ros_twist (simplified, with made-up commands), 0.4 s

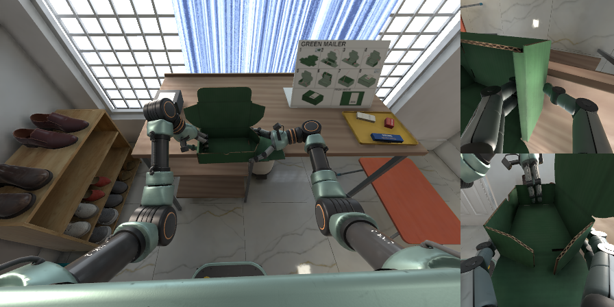R 581 -102 806, 1 95 -31, 100 0 3, 126, tips 0 -70 145, 12 79 143, -12 77 144. L 580 102 805, 16 -37 -91, -2 92 -38, 13, tips 0 17 142, 12 -13 144, -12 -14 144. Base. Head -2 52. Camera 130 -3 1340, 61 -2 -79, -3 -100 0

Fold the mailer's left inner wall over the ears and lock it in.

right_twist: {linear: {x: 0.000, y: 0.001, z: 0.000}, angular: {x: 0.00, y: 0.00, z: 0.00}}
right_gripper: {position: 0.116}
right_thumb: {thumb_x: 0.000, thumb_y: 0.000, thumb_z: 0.000}
right_index: {index_x: 0.000, index_y: 0.000, index_z: 0.000}
right_middle: {middle_x: 0.000, middle_y: 0.000, middle_z: 0.000}
left_twist: {linear: {x: 0.000, y: 0.012, z: 0.008}, angular: {x: -0.47, y: 0.00, z: 0.00}}
left_gripper: {position: 0.000}
left_thumb: {thumb_x: 0.000, thumb_y: -0.010, thumb_z: -0.003}
left_index: {index_x: 0.000, index_y: 0.009, index_z: 0.000}
left_middle: {middle_x: 0.000, middle_y: 0.012, middle_z: -0.002}
cmd_vel: {linear: {x: 0.000, y: 0.000}, angular: {z: 0.000}}
head: {pan: 0.00, tilt: 0.00}
